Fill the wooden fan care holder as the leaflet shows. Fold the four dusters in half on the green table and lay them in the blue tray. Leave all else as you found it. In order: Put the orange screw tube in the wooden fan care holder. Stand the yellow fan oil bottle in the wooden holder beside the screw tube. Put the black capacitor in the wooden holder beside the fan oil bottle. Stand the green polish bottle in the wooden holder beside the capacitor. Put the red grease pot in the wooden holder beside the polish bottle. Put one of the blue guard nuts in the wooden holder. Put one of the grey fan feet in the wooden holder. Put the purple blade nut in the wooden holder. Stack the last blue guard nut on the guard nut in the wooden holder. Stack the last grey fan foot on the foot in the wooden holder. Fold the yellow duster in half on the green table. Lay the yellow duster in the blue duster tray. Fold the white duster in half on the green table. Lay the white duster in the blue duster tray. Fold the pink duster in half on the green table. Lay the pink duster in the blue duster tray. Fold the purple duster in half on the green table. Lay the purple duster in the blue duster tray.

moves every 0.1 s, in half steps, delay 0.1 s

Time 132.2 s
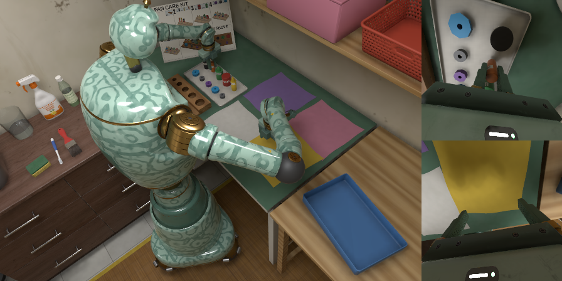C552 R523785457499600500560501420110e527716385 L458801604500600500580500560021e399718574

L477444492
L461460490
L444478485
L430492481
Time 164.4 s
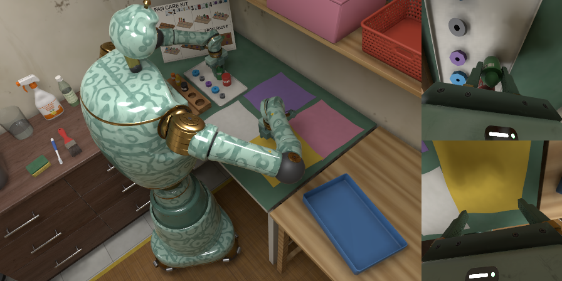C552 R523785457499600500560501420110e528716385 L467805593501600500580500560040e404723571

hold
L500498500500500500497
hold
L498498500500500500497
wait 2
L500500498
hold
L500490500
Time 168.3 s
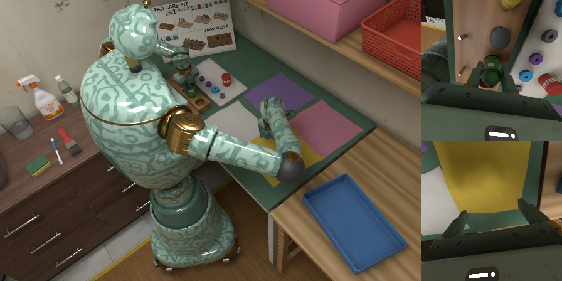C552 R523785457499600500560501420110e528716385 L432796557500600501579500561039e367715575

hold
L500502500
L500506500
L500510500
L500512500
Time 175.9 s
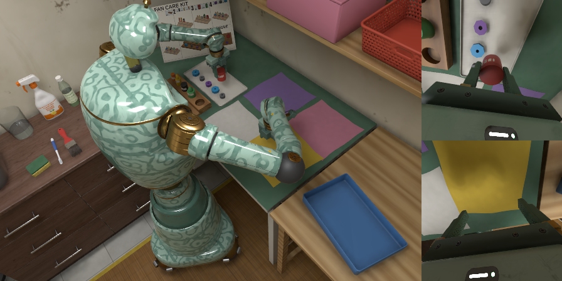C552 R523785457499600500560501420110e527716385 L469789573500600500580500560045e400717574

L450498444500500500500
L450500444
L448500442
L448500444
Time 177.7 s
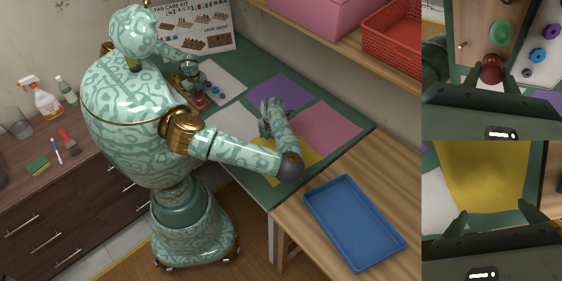C552 R523785457499600500560501420110e527716385 L442796544500600500580500560045e380721574

L498504500
L500508500
L500512500
L500516498
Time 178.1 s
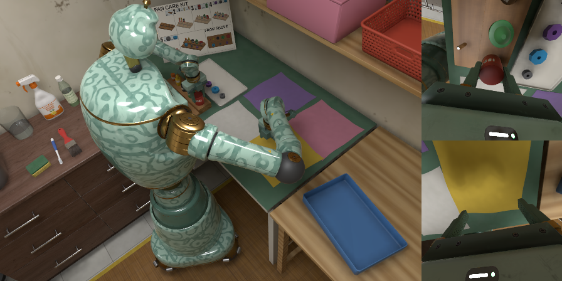C552 R523785457499600500560501420110e527716385 L442797544500600500580500560045e380722574

L500516498
L498514500
L498512500
hold
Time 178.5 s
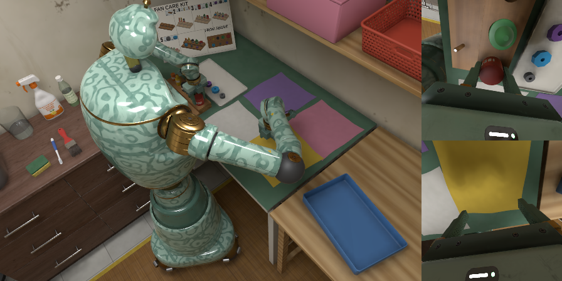C552 R523785457499600500560501420110e527716385 L442801544500600500580500560045e380723573

L500502500
hold
hold
L500498500500500500521
hold
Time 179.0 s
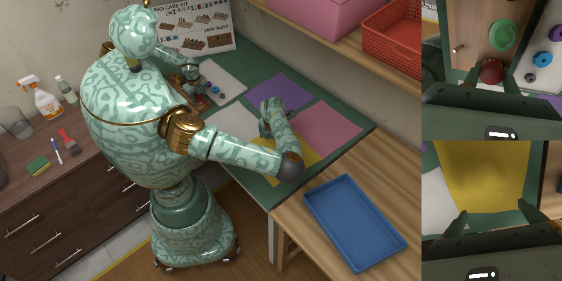C552 R523785457499600500560501420110e527716385 L442802544500600500580500560045e381724573

hold
hold
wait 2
L500480498
L500456500
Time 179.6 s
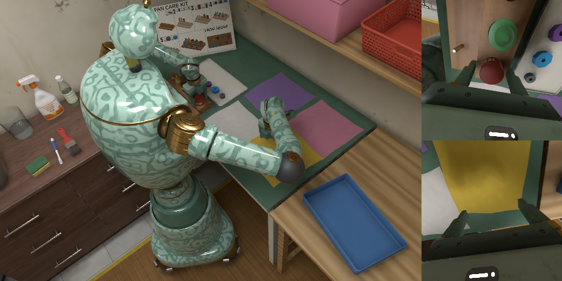C552 R523785457499600500560501420110e527716385 L442802544500600500580500560066e381724573

L500432500
L498422502500502500500
L496434514500508500500
L496454528500516500496
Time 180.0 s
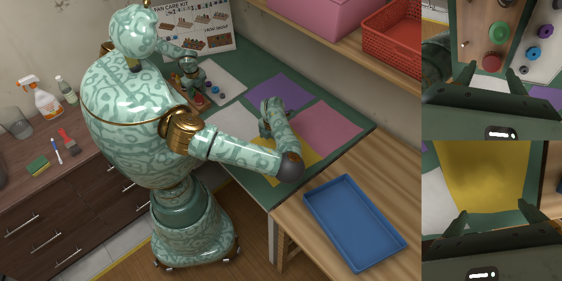C552 R523785457499600500560501420110e527716385 L442789544501600501580499560066e379718576

L493476544500524502500
L492492555500530502500
L491498559500532500500
L491498559500534500497
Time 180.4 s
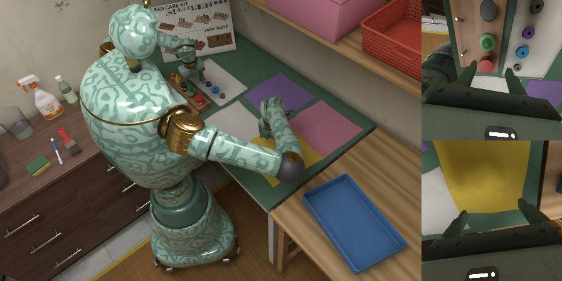C552 R523785457499600500560501420110e527716385 L441782553500600500589500546062e375712577

L491498559500534500500
L491500559502532500496
L491500559502532500500
L491500559500534500500
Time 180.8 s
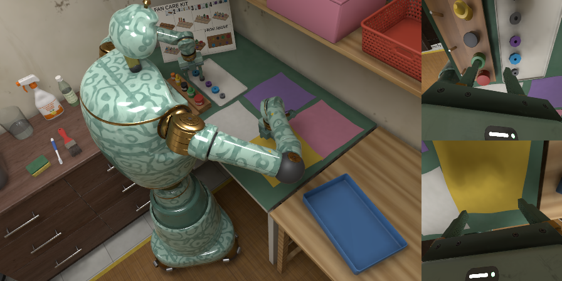C552 R523785457499600500560501420110e527716385 L439782566500600500597500523055e371708577

L491500559500534500500
L493500560502534500496
L491504559502532500500
L491510559500532500500
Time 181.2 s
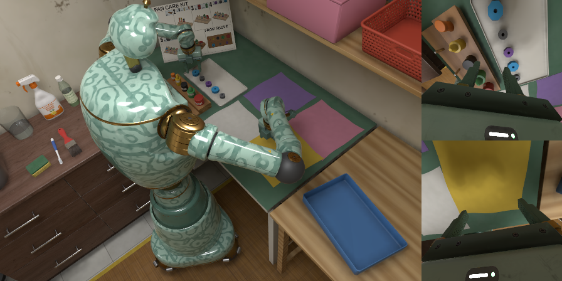C552 R523785457499600500560501420110e527716385 L438783580500600500600500494051e369706578

L491518559500534500500
L491524559502534500500
L491526559502534500500
L491528557500532500500
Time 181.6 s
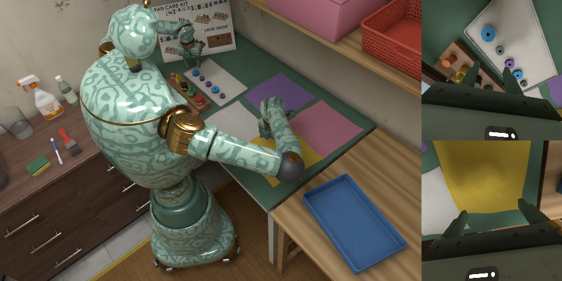C552 R523785457500600500560501420110e527716385 L436786592500600500596500473051e370706578

L492532553500530500500
L493538545502528498500
L496550528502516498500
L499560510502506500500
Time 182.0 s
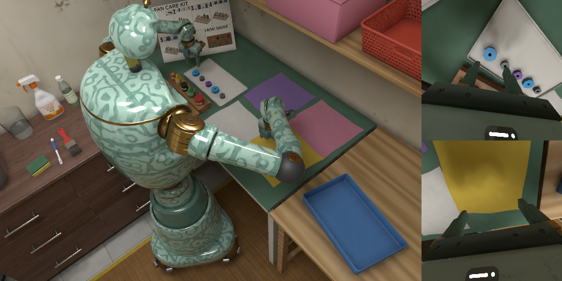C552 R523785457499600500560501420110e527716385 L434794603500600500587500451051e374709578

L500552502
L498538500
L498520500
hold
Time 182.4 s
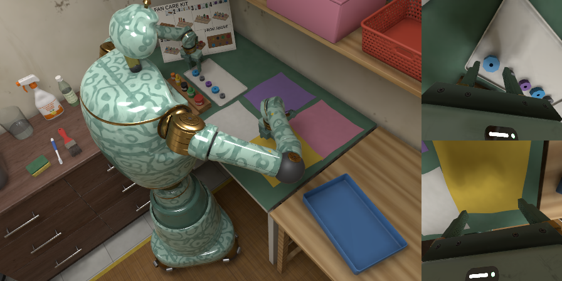C552 R523785457499600500560501420110e527716385 L434805605500600500586500449051e378714577

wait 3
L500498500
hold
hold
L500504500
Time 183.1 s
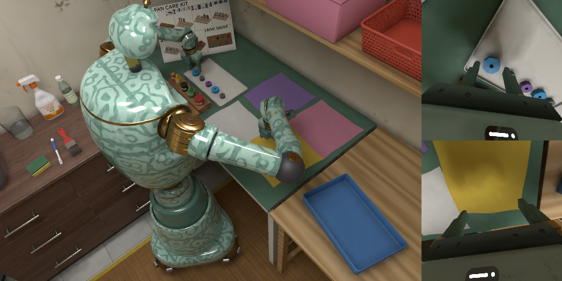C552 R523785457499600500560501420110e527716385 L434805605500600500586500449051e378715576

L500512502
L500518500
L500520498
L498516500
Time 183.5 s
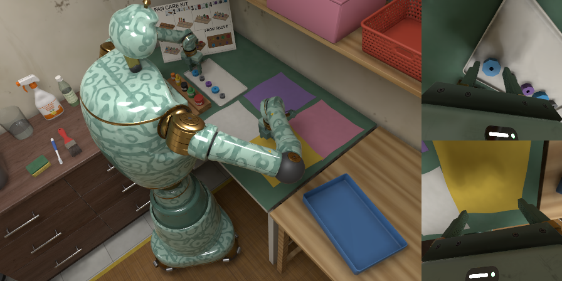C552 R523785457499600500560501420110e527716385 L434808605500600500586500449051e379716576

L498512500
hold
hold
L500498500500500500496
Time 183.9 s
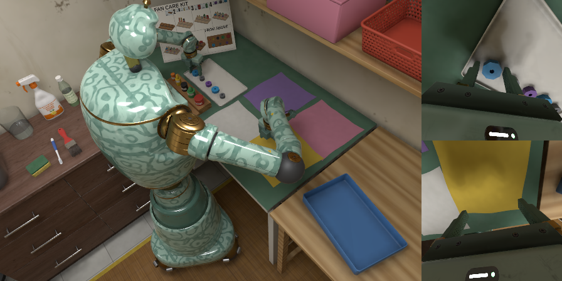C552 R523785457499600500560501420110e527716385 L434811605500600500586500449051e380718576

hold
L500500498500500500496
hold
L500498500500500500496
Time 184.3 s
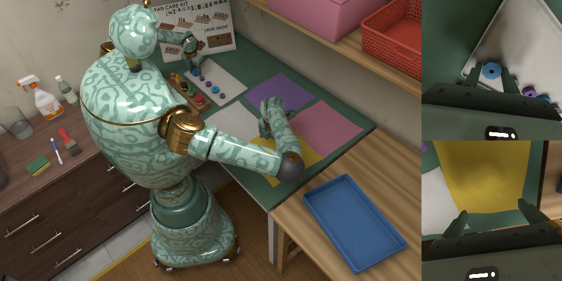C552 R523785457499600500560501420110e527716385 L434811605500600500586500449043e380718576

L500498500
L500498500500500500496
hold
L500500500500500500496
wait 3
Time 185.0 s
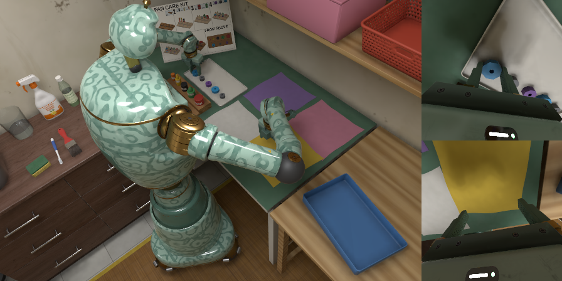C552 R523785457499600500560501420110e527716385 L434810605500600500586500449038e381718576

hold
L498500498
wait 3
L500482500
L500462500
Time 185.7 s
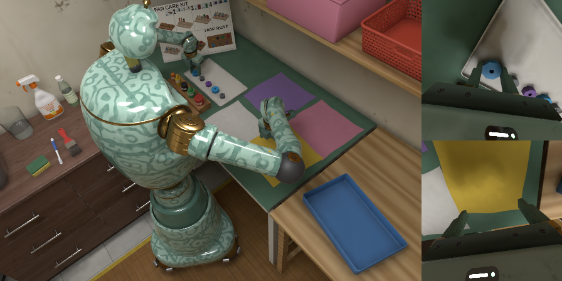C552 R523785457499600500560501420110e527716385 L434810605500600500586500449038e380718576

L500440502
L498426500
L498420500
L498422498
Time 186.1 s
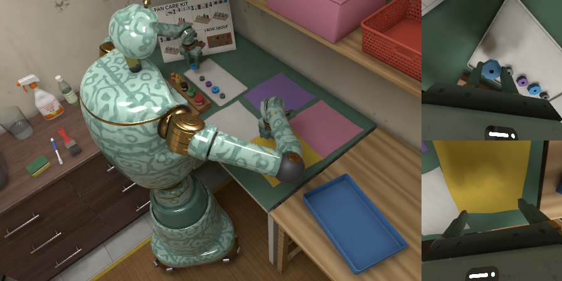C552 R523785457499600500560501420110e527716385 L434794605500600501586500449038e375709578

L491430493
L482442483498502500500
L468462471498508500500
L456482459500512500500
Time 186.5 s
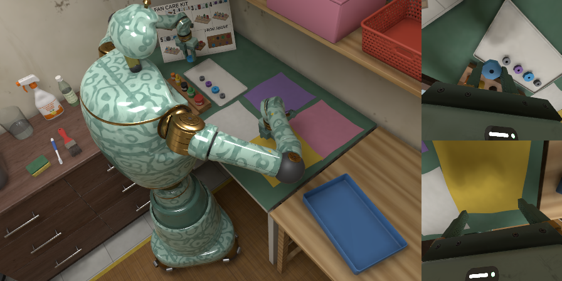C552 R523785457499600500560501420110e527716385 L432783603500600500586500448038e369704578

L447494450500512500500
L444498445498512500500
L442500445498512500500
L441500447500512502500
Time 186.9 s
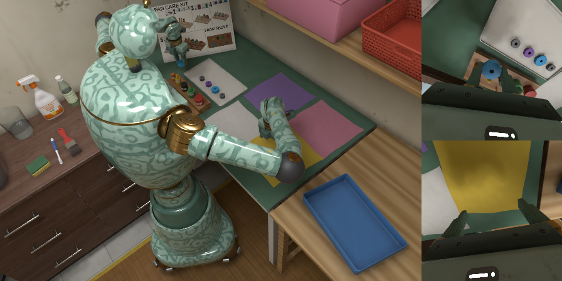C552 R523785457499600500560501420110e527716385 L420781592501600500580500440038e357701575

L441500447500512502500
L444500445498512500500
L444500445498512500500
L445502449500512500500
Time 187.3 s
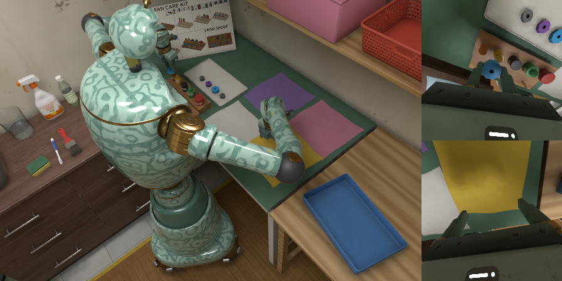C552 R523785457499600500560501420110e527716385 L408782580500600500575500433038e344697570

L452508456500510500500
L465516466500508500500
L481524481
L493528493
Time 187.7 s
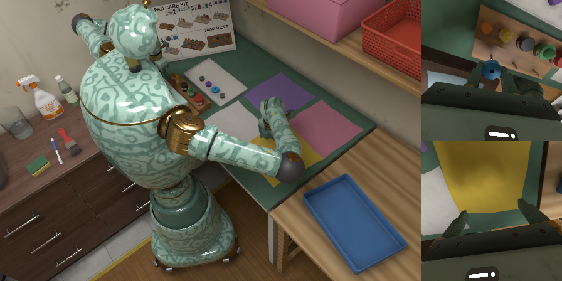C552 R523785457499600500560501420110e527716385 L399784572501600500570500428038e336693565

L500518500
hold
hold
hold
L500512500
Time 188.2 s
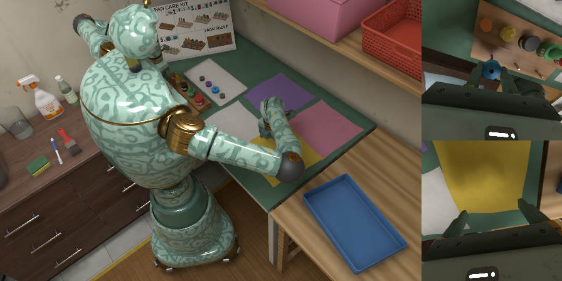C552 R523785457499600500560501420110e527716385 L398787571501600500570500428038e337694565

L500528500
L500536498
L500538498
L500530500
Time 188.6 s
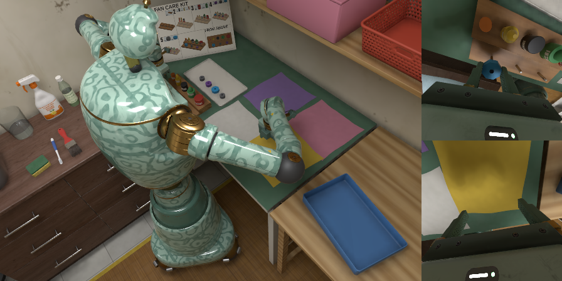C552 R523785457499600500560501420110e527716385 L398792571500600500570500428038e339696567

L498520500
L498510500
hold
hold
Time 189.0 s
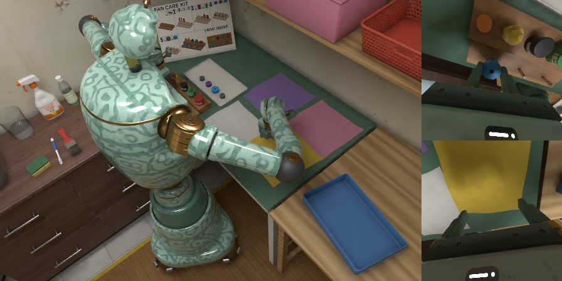C552 R523785457499600500560501420110e527716385 L398797571501600500570500428038e341698568

L500498498
hold
L502500500
L502502500
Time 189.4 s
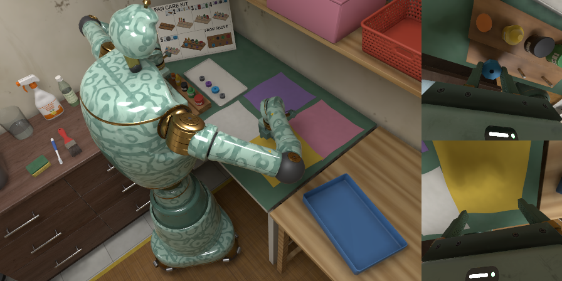C552 R523785457499600500560501420110e527716385 L398797571500600500570500428038e342698568

L500506500
L500510500
L500516498
L500522498
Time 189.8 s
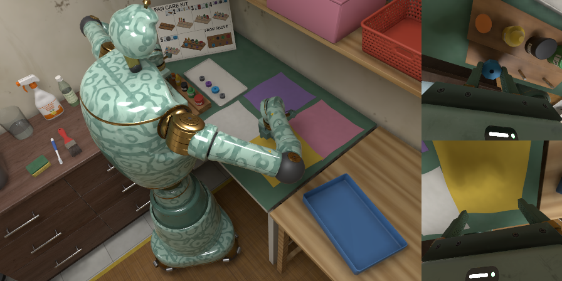C552 R523785457499600500560501420110e527716385 L399799571500600500570500428038e342699568

L500524500
L500524500
L500526498
L500526498
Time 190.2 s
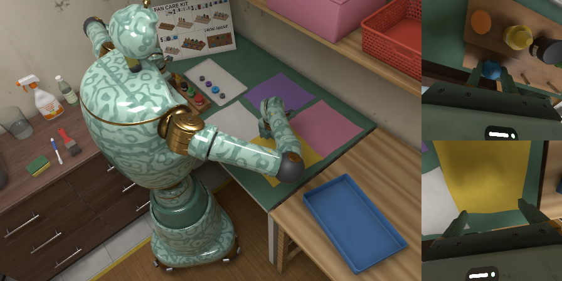C552 R523785457499600500560501420110e527716385 L399805571500600500570500428038e345701569

L500516500
hold
hold
hold
L500498498498500500517
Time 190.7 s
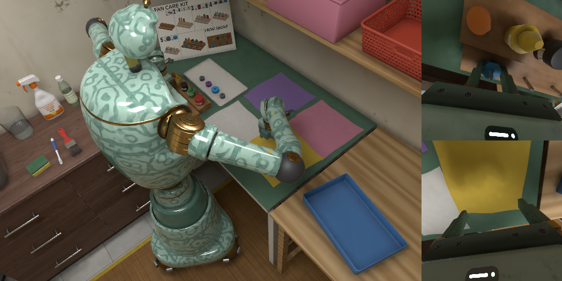C552 R523785457499600500560501420110e527716385 L399808571500600500570500428038e346703570

hold
hold
hold
hold
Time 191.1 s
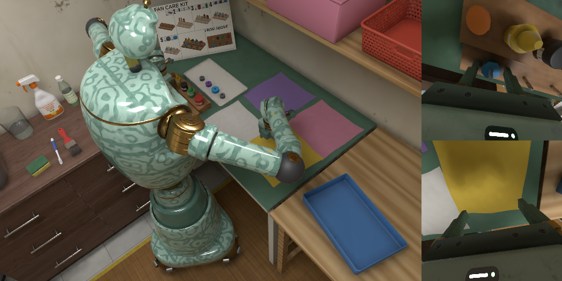C552 R523785457499600500560501420110e527716385 L399807571501600499570499428055e346703570

hold
L498480500
L498456500
L498434502
L500422502
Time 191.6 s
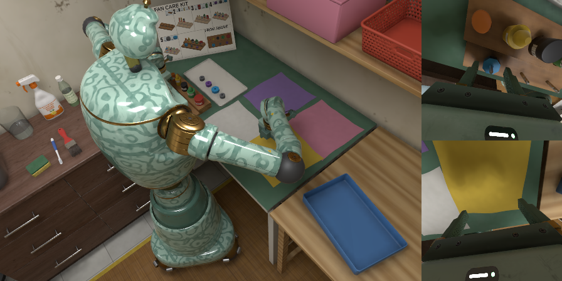C552 R523785457499600500560501420110e527716385 L398801571501600499570499428055e344701569

L502418500
L510422503500500502497
L528444514500498502500
L549468526500494500500
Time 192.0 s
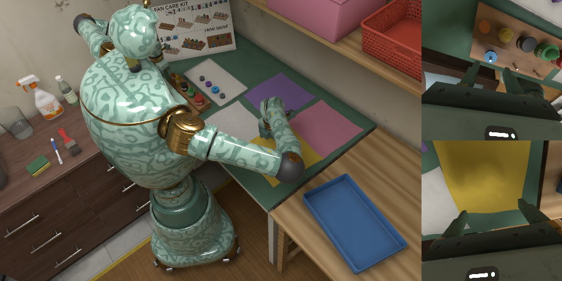C552 R523785457500600500560501420110e527716385 L400785572500600500570500429052e338694566

L566486532500492500500
L576494536500492500497
L579498538502492500500e570522535
L579500538502490500500
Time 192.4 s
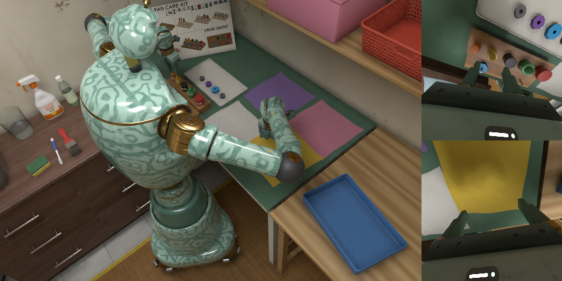C552 R523785457500600500560501420110e528716385 L417782580500600500574500433049e351700573

L577498538500490500500
L577500538500492500497
L575500538502492500500
L574502535502492500500
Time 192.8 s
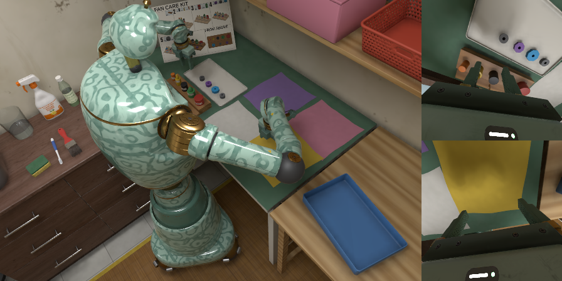C552 R523785457500600500560501420110e528716385 L432782588499600500578500438046e363702577

L561518527502494498500
L541538520500496498500
L521562511
L506576503
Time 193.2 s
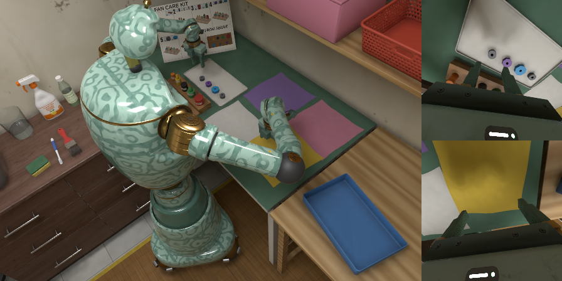C552 R523785457500600500560501420110e528716385 L443788593499600500581500441046e377707578

L498578498
L496570499
L498556500
L498540500502498500500
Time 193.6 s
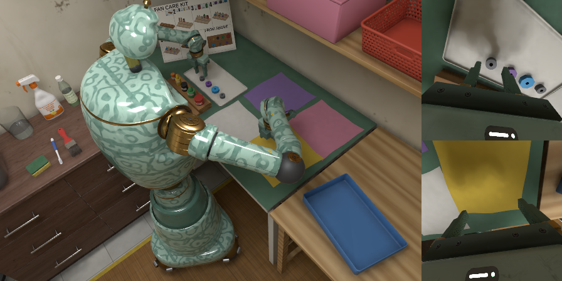C552 R523785457499600500560501420110e528716385 L443804593499600500581500441046e382714577

L498530498
L498526498
L500516500
hold
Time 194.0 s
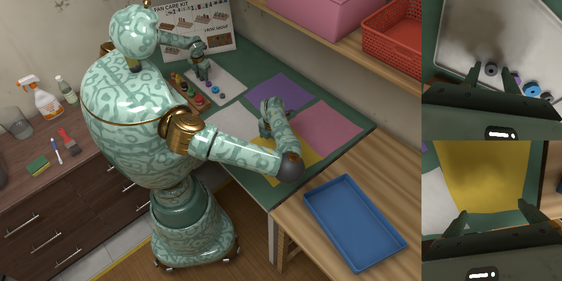C552 R523785457499600500560501420110e528716385 L443810593499600500581501442046e384718575

hold
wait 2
L500498500500500500496
hold
L498498498500500500496
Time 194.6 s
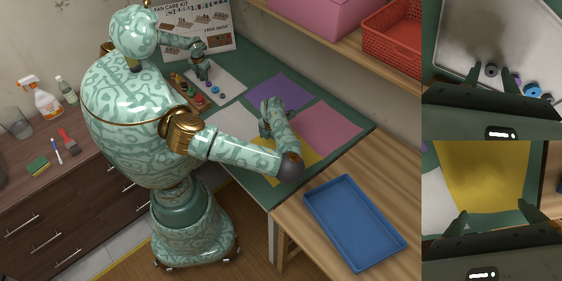C552 R523785457499600500560501420110e528716385 L443811593499600501581501442042e385719575

L498500498
L498500500500500500496
hold
L500498500500500500496
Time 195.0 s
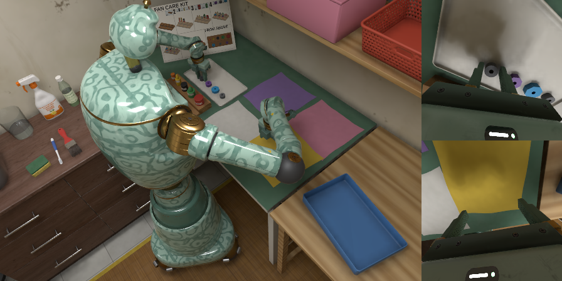C552 R523785457499600500560501420110e528716385 L443811593499600500581501442034e384719575

hold
L500500500500500500496
L500500500
L500500500500500500496
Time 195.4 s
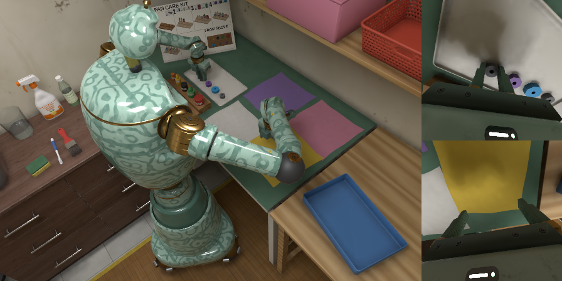C552 R523785457499600500560501420110e528716385 L443811593499600500581501442027e385719575

hold
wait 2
L500480500500500498506
L500458500
L498438500500500500500
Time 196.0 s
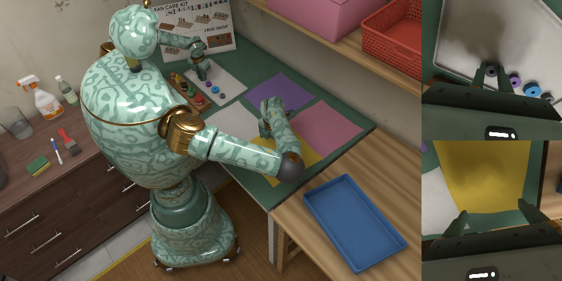C552 R523785457499600500560501420110e528716385 L444809593500600501581501442026e384718576

L498426500
L500418500
L500420498
L493430491
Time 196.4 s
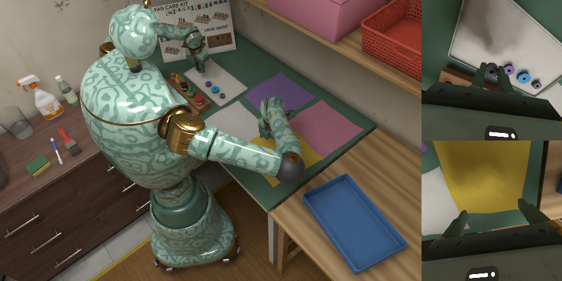C552 R523785457499600500560501420110e528716385 L443794593500600501581500442026e379710578

L483444479500502500500
L469464463500506500500
L459482449498508500500
L452494442498508500500
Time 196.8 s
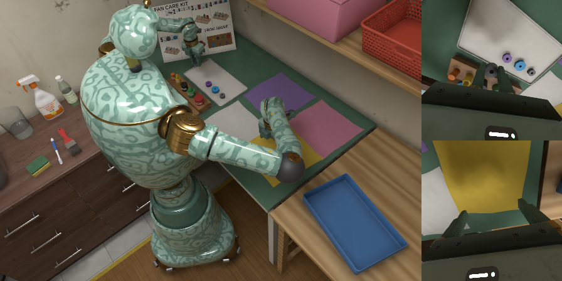C552 R523785457499600500560501420110e528716385 L440782589500600501580501440026e372704578

L449498438498508502500
L449500436498508502500
L449500436500510500500
L449500436500510500500
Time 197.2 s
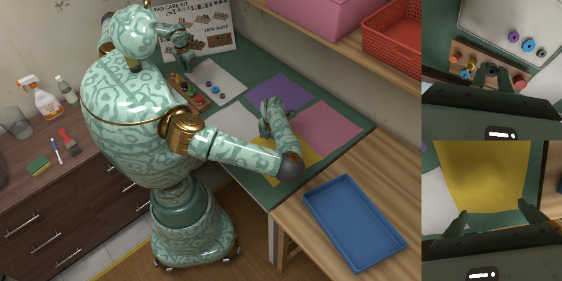C552 R523785457499600500560501420110e528716385 L428781574500600500576500435026e359702576

L449500436498508500500
L449502438498508500500
L452504442500508500500
L461512452500506500500
